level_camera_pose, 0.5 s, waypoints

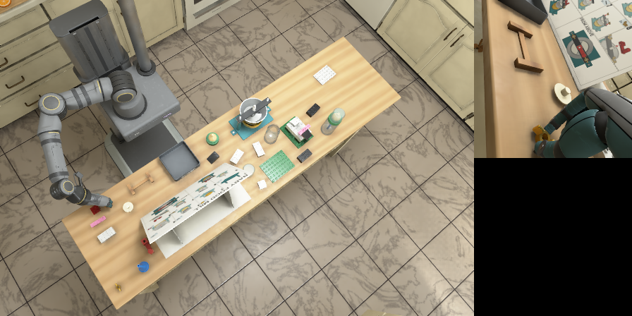R -430 1487 294, 0 100 0, 97 0 -23, 5, tips 13 26 105, 13 50 106, 5 36 61. Base. Camera 1500, 6 95 32, 100 -7 0
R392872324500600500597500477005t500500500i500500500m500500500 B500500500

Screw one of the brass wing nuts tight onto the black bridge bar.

R392871324501600500597499477000t500507498i501493498m501500496 B500499500
